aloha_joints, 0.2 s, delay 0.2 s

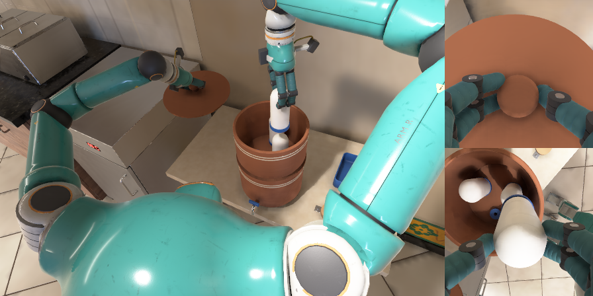R joints 132 61 -95 96 124 -91 -145, 437 -138 501, -1 -2 -100, -91 -41 1, 41, tips 0 -29 144, 12 29 146, -12 28 146. L joints 84 61 -54 110 -122 78 -33, 591 156 412, 66 -11 -74, -17 -99 -1, 27, tips 0 23 145, 12 -21 145, -12 -21 146. Torso joints 472. Base. Camera -101 -178 932, 61 25 -75, 22 -96 -14
[1.462, 1.063, -0.935, 1.912, -2.123, 1.369, -0.578, 0.22, 0.000, 0.023, 0.145, 0.012, -0.021, 0.145, -0.012, -0.021, 0.146, 2.307, 1.068, -1.650, 1.681, 2.158, -1.592, -2.533, 0.32, 0.000, -0.029, 0.144, 0.012, 0.029, 0.146, -0.012, 0.028, 0.146, 0.472, 0.000, 0.000, 0.000]

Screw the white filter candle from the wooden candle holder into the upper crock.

[1.463, 1.062, -0.934, 1.915, -2.121, 1.373, -0.577, 0.10, 0.000, -0.008, 0.131, 0.012, 0.005, 0.132, -0.012, 0.000, 0.138, 2.243, 0.882, -1.620, 1.607, 2.119, -1.521, -2.676, 0.20, 0.000, 0.002, 0.131, 0.012, 0.002, 0.137, -0.012, 0.003, 0.138, 0.473, 0.000, 0.000, 0.000]
